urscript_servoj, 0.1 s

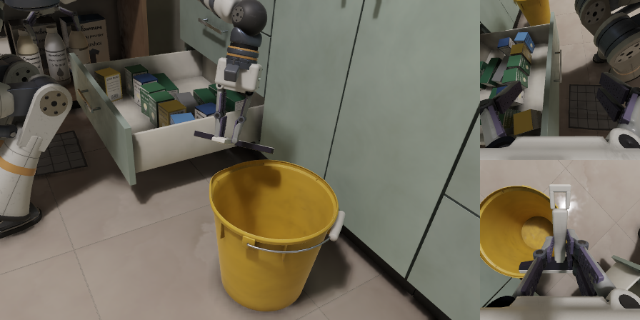R joints 141 4 -80 95 -110 70 57, 335 -563 388, -31 -13 -94, -49 87 4, 21. L joints 170 -3 -36 130 71 -78 -26, 339 186 398, -9 -76 -65, -96 24 -15, 120. Torso joints 22. Camera -205 -1077 818, 62 55 -55, 69 -72 7
servoj([2.4547, 0.0675, -1.3975, 1.6553, -1.9201, 1.2274, 0.9904]) # right
rq_move(210) # right
servoj([2.9623, -0.0452, -0.6250, 2.2744, 1.2309, -1.3565, -0.4592]) # left
rq_move(0) # left
set_torso([0.022])

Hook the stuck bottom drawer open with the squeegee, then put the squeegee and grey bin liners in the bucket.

servoj([2.3908, 0.1002, -1.4225, 1.5945, -1.8633, 1.0861, 0.9513]) # right
rq_move(255) # right
